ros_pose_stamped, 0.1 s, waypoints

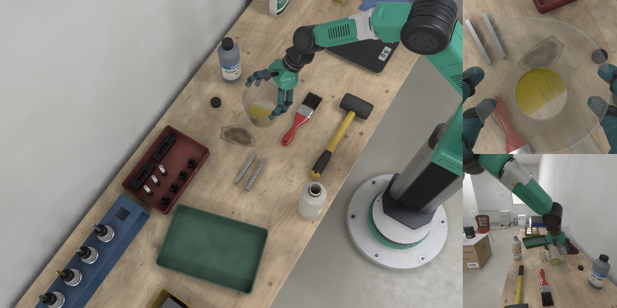R 260 -602 200, 44 -29 -85, -41 -91 10, 110, tips 19 -62 147, 18 65 147, -18 59 147, -18 -56 147. Camera 841 -238 1409, -29 -27 -92, -55 83 -7
pose: {position: {x: 0.2601, y: -0.6021, z: 0.1999}, orientation: {x: 0.942, y: -0.190, z: 0.256, w: 0.104}}
gripper: {position: 0.1103}
thumb: {thumb_x: 0.0187, thumb_y: -0.0617, thumb_z: 0.1473}
index: {index_x: 0.0184, index_y: 0.0647, index_z: 0.1474}
middle: {middle_x: -0.0184, middle_y: 0.0593, middle_z: 0.1472}
ring: {ring_x: -0.0184, ring_y: -0.0562, ring_z: 0.1475}

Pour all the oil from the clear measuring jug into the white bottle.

pose: {position: {x: 0.2802, y: -0.5501, z: 0.2509}, orientation: {x: 0.971, y: -0.122, z: 0.169, w: 0.117}}
gripper: {position: 0.0960}
thumb: {thumb_x: 0.0184, thumb_y: -0.0314, thumb_z: 0.1481}
index: {index_x: 0.0184, index_y: 0.0166, index_z: 0.1464}
middle: {middle_x: -0.0184, middle_y: 0.0128, middle_z: 0.1431}
ring: {ring_x: -0.0184, ring_y: -0.0128, ring_z: 0.1429}
